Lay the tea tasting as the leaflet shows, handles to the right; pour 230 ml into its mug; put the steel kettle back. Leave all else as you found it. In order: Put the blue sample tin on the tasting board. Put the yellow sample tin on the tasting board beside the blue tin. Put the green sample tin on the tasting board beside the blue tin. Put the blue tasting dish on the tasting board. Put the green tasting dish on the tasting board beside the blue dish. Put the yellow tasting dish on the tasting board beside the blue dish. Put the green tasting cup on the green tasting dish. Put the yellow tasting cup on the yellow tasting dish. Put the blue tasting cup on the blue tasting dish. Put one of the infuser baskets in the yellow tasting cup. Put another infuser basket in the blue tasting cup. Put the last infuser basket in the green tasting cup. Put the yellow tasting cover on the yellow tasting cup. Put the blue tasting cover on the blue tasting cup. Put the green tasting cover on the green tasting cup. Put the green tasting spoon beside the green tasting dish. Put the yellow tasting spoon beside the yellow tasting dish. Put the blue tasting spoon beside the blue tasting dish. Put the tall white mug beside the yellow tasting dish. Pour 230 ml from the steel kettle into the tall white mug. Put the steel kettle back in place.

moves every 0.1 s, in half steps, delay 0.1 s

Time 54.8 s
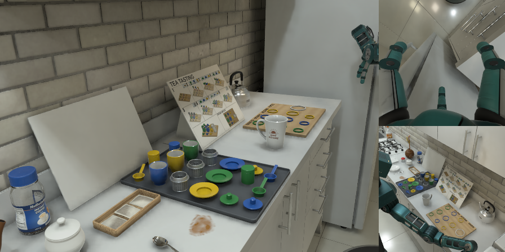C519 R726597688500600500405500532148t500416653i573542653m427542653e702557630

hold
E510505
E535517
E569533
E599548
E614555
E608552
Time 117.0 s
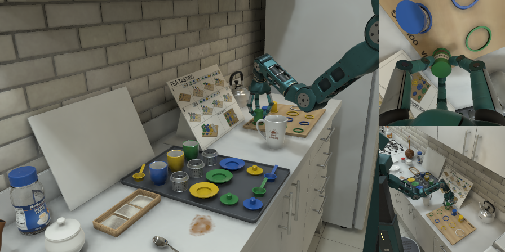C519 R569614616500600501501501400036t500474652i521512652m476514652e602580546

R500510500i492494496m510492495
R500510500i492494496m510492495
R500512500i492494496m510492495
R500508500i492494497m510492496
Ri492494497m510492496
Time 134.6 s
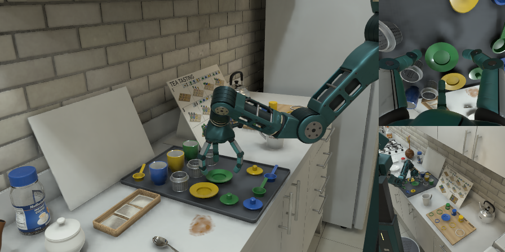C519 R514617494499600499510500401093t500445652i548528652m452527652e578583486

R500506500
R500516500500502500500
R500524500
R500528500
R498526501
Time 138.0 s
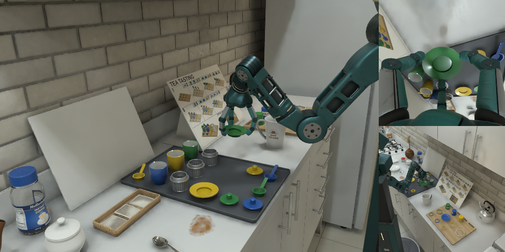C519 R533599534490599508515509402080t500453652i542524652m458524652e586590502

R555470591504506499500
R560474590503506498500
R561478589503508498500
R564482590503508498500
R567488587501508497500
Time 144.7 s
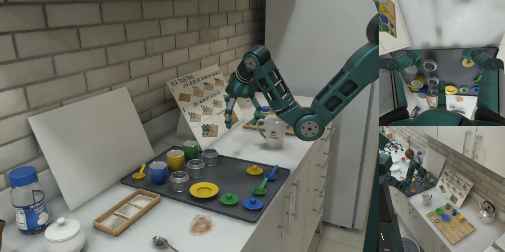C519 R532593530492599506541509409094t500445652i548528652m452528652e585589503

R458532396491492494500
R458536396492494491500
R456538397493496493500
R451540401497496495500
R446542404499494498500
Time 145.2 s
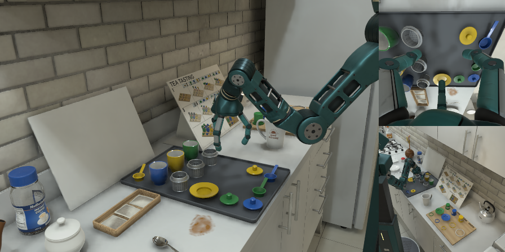C519 R520602503498600500547500412094t500445652i548528652m452528652e580586491

R443544406
R440542410498496501500
R444540415
R455536432
R469530453
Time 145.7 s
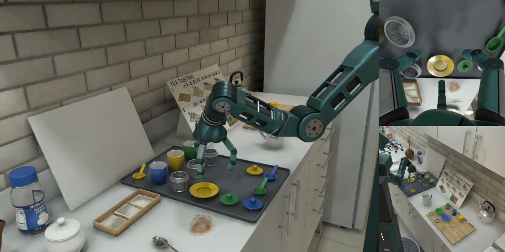C519 R506613480500600499550499414094t500445652i548528652m452528652e574579480

R483518478
hold
hold
hold
hold
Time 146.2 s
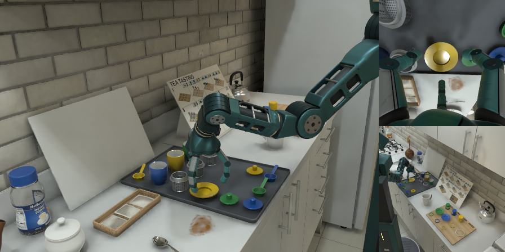C519 R501617473500600499550499414094t500445652i548528652m452528652e572575476

hold
R498516501500498500500
R497532499498498501500
R498538501
R500532500
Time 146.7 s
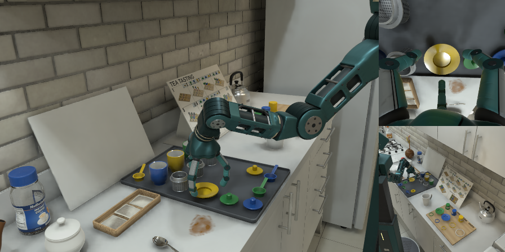C519 R501621473499600498551499414094t500445652i548528652m452528652e572576477

R500518500
hold
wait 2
R500500500t500505500i496497500m504497500
hold
Rt500505500i496497500
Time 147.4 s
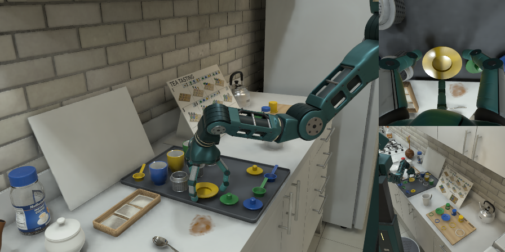C519 R501624473499600498551499414092t500446652i547527652m453527652e573577477

Rt500505500i496497500m504497500
Rt500505500i496497500m504497500
Rt500499500i499500500
Rt500503500i496497500m504497500
Rt500508499i490494499m509495499
Rt500512498i486492497m513492497
hold
R500490500
R501470502i488493498
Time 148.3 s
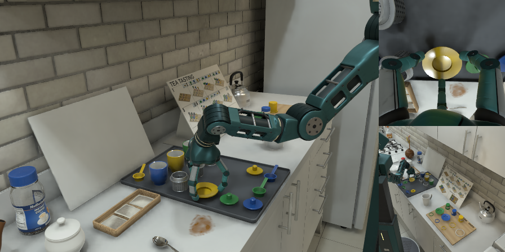C519 R501624473499600498551499414080t500452652i542524652m458524652e573577477

R508446512500502500500
R520428530500504500500
R536430555500508500500
R552446578500514500500
R558464596502516499500
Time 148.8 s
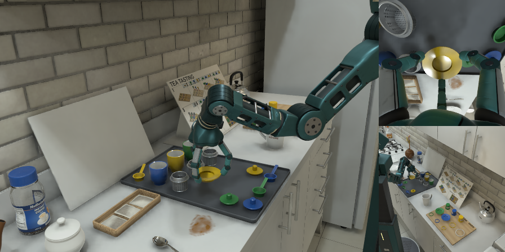C519 R505611479498600498549499413080t500452652i542524652m458524652e574578479

R556468602501516502500
R548468605503516505500
R540466608507516510500
R536464608509516511500
R536464608510516508500
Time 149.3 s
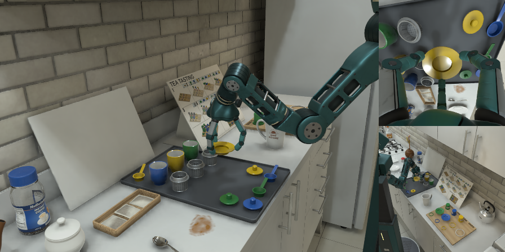C519 R518602504493600500536503407080t500452652i542524652m458524652e580585491

R540466608509518506500
R543470606509520506500
R548474605509522506500
R551476603509522503500
R555478601508522502500
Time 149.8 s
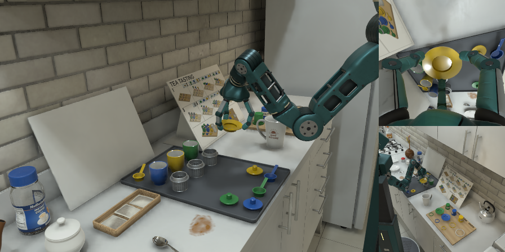C519 R527594529488599509522511403080t500452652i542524652m458524652e583588503

R557482601506524501500
R562486601504526499500
R565488598504528499500
R566492596502528499500
R567496595500528500500
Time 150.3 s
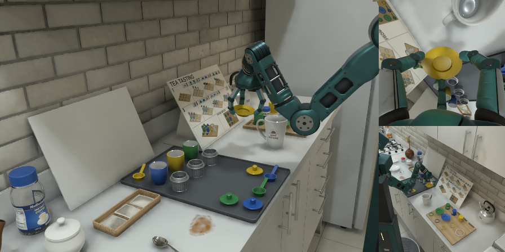C519 R544589558489598517498516401080t500452652i542524652m458524652e587588515

R572500594499530498500
R575502592497532499500
R576508589494532499500
R577514588492530498500
R579518587492530498500
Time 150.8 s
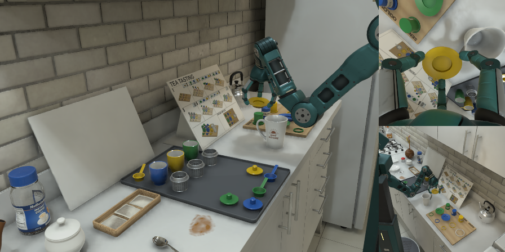C519 R563590582494599516472514405080t500452652i542524652m458524652e593587529

R580522584490532499500
R581528583486534500500
R582532580483534499500
R580532581486532500500
R573532586490528499500i488492498m512492498
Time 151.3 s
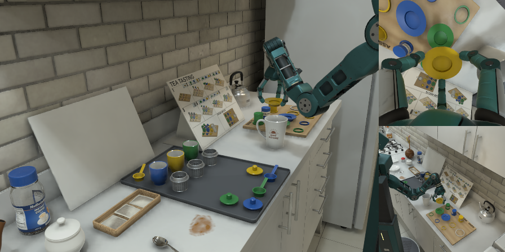C519 R584596603498600505446503416080t500452652i542524652m458524652e603583544

R568528592496522501500
R565526594500518500500
R563526595502516499500
R561524596502514499500
R560528595503512501500i488492498m512492498
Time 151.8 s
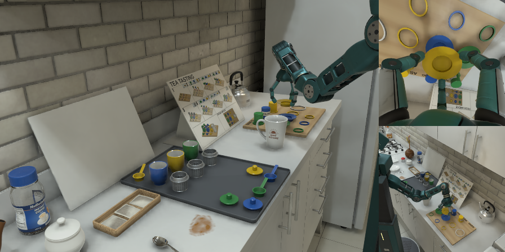C519 R603604625498600499430498428080t500452652i542524652m458524652e612574557

R555534591504510499500i488492498m512492498
R542540571504508499500i488492498m512491498
R524544539i488492498m512491498
R507538514503502501500i488492498m512491498
R499520503i488492498m512491498
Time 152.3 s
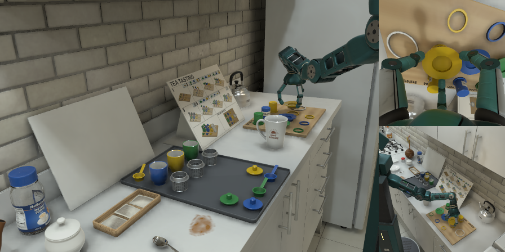C519 R616614645498600500424498435080t500452652i542524652m458524652e618560569

Ri488492498m512491498
Ri488492498m512491498
Ri488492498m512491498
Ri488492498m512491498
Ri488492498m512491498
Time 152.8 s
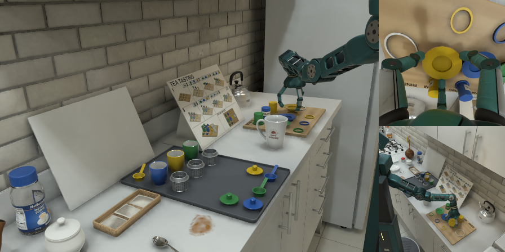C519 R616616645498600501424499435080t500452652i542524652m458524652e618560569

R500502500i488492498m512491498
R502506499502500499500i488492498m512491498
R503508501501500497500i488492498m512491498
R503510501i488492498m512491498
R501508502i488492498m512491498
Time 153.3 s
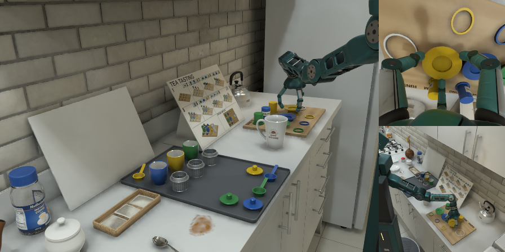C519 R616617645498600501424499435080t500452652i542524652m458524652e618560569

R500508500i488492498m512491498
R500508500i488492498m512491498
R502510499i488492498m512491498
R502510499i488492498m512491498
R500510500i488492498m512491498
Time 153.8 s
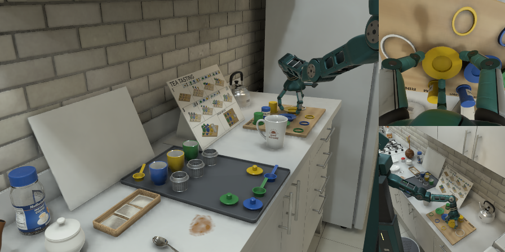C519 R616620645499600501424500435080t500452652i542524652m458524652e618559569

R500508500i488492498m512491498
Ri488492498m512491498
Ri488492498m512491498
Ri488492498m512491498
Ri488492498m512491498
Rt500505499i494496499m506495499
Rt500499500i500500501m500500501
Ri501500500m499500500
Rt500499500i501501500m499501500
Rt500498500i502501500m498501500
Rt500497500i502501500m498501500
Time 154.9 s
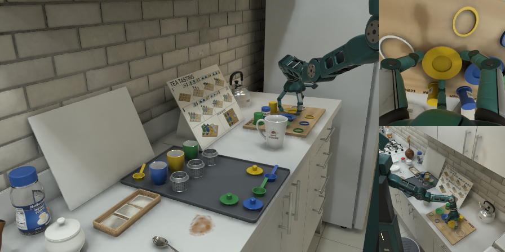C519 R616621645499600501424500435085t500450652i544525652m456525652e618559569

Rt500495500i504502500m496502500
hold
hold
hold
R499492498
R499478498
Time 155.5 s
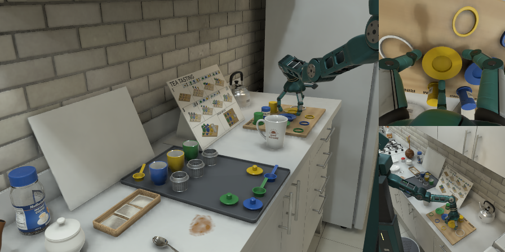C519 R616621645499600501424500435093t500445652i547527652m452527652e618559569

R499466498
R498462497
R497470495
R496486498500498500500
hold
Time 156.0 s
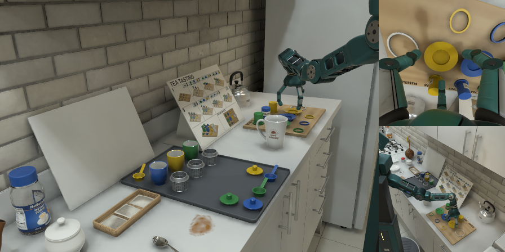C519 R615614644499600501424500435093t500445652i547527652m452527652e617560568

hold
hold
R496484493t500506500i495497500m505497500
R485468484500496500500t500511500i491495500m509495500
R459466463500492500500t500504500i495497500m505497500
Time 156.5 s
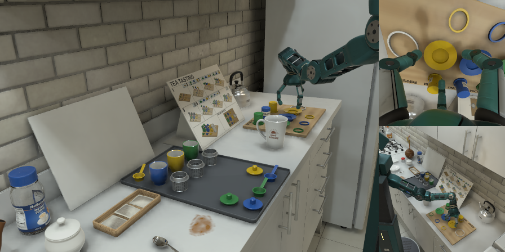C519 R615612644499600501425500434088t500448652i545526652m455526652e617561568

R435474442500486500500t500501500i499499500m501499500
R421478428499482498500t500503500i497498500m503498500
R417478425499480498500t500505500i495497500m505497500
R416478424497480499500t500502500i498499500m502499500
R417480425498480501500t500502500i497498500m503498500
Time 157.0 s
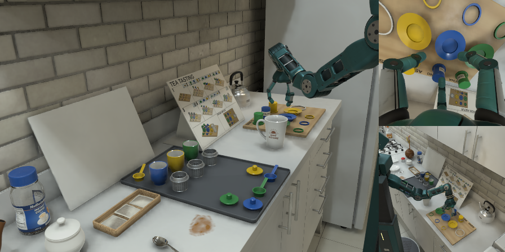C519 R597605629499600502435501424072t500455652i538522652m461522652e610571559

R417482425498478501500t500501500i501500500m499500500
R417484425497478499500t500501500
R416484424497478499500m499500500
R416486424500476500500t500499500
R416488424500476500500
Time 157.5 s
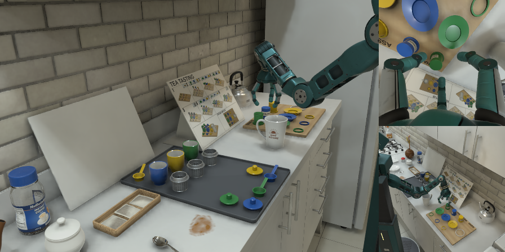C519 R575601610499600501450500413072t500456652i539522652m462522652e600577548

R417488425498476501500
R417490425497476499500
R416492424497474499500
R414494425500474500500
R414496425500474500500
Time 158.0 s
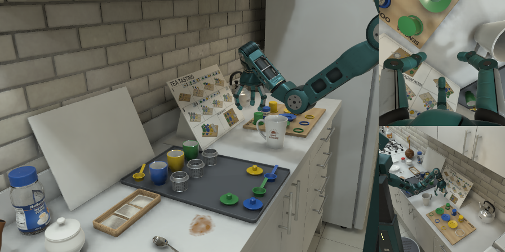C519 R553598590500600500471500404072t500455652i539522652m462522652e589578538

R416496424500476500500
R416498424498476501500
R416500424498476501500
R416502424498476501500
R416504424500476500500
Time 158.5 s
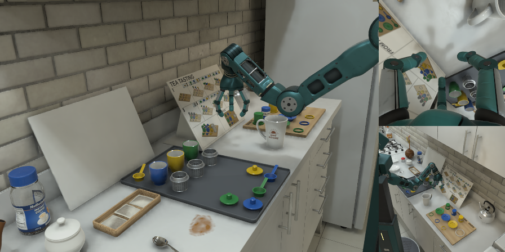C519 R531598571500600500493500400072t500455652i539522652m462522652e579576527

R416506424500476500500
R414506425500478500500
R416508424499478503500
R417508425499478503500
R417510425500480500500
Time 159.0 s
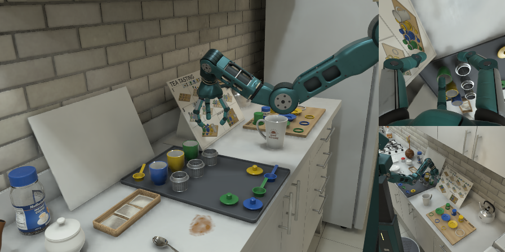C519 R509600552500600500513500401072t500455652i539522652m462522652e569571517

R421514428500482500500
R428522435501484502500
R452534457499488503500
R477538479
R494526494
